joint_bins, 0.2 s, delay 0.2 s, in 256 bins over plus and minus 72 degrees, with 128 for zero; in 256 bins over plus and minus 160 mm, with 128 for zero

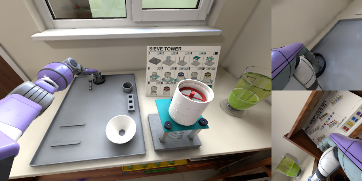R joints -38 16 4 130 67 41 43, 264 -315 94, 98 21 0, 21 -98 0, 96, tips 15 -12 123, 21 106 124, 4 106 125, -13 107 122. L joints 74 50 -25 39 79 -52 -33, 604 526 18, 5 -13 -99, -100 -1 -5, 89, tips 16 25 118, 21 -57 125, 4 -100 125, -13 -57 122. Torso joints 396. Base. Head 24 43. Camera 173 34 501, 66 30 -69, 41 -91 0

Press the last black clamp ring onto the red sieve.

128 128 128 128 128 128 128 255 128 128 128 128 128 128 128 128 128 128 128 128 129 127 128 126 128 127 126 235 128 128 128 128 128 128 128 128 128 128 128 128 128 128 128 128 128 128
